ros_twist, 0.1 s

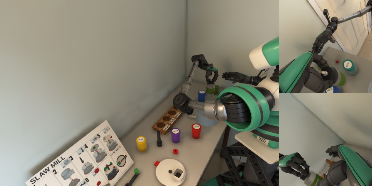R 435 -181 1064, 22 98 0, 97 -22 6, 96, tips 15 -12 123, 21 106 124, 4 106 125, -12 107 121, -28 104 102. L 454 -38 1081, -1 -4 -100, 0 100 -4, 34, tips 15 -21 124, 23 -70 125, 5 -71 125, -10 -43 56, -22 -42 51. Base. Camera -343 732 1692, 81 -23 -53, -35 -92 -14

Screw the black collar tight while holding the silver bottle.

right_twist: {linear: {x: 0.000, y: 0.000, z: 0.000}, angular: {x: 0.00, y: 0.00, z: 0.00}}
right_gripper: {position: 0.096}
right_thumb: {thumb_x: 0.000, thumb_y: 0.000, thumb_z: 0.000}
right_index: {index_x: 0.000, index_y: 0.000, index_z: 0.000}
right_middle: {middle_x: 0.000, middle_y: 0.000, middle_z: 0.000}
right_ring: {ring_x: 0.000, ring_y: 0.000, ring_z: 0.000}
right_little: {little_x: 0.000, little_y: 0.000, little_z: 0.000}
left_twist: {linear: {x: -0.016, y: 0.115, z: -0.145}, angular: {x: 0.10, y: -0.07, z: 0.01}}
left_gripper: {position: 0.019}
left_thumb: {thumb_x: 0.000, thumb_y: 0.000, thumb_z: 0.000}
left_index: {index_x: 0.000, index_y: 0.000, index_z: 0.000}
left_middle: {middle_x: 0.000, middle_y: 0.000, middle_z: 0.000}
left_ring: {ring_x: 0.000, ring_y: 0.000, ring_z: 0.000}
left_little: {little_x: 0.000, little_y: 0.000, little_z: 0.000}
cmd_vel: {linear: {x: 0.000, y: 0.000}, angular: {z: 0.00}}
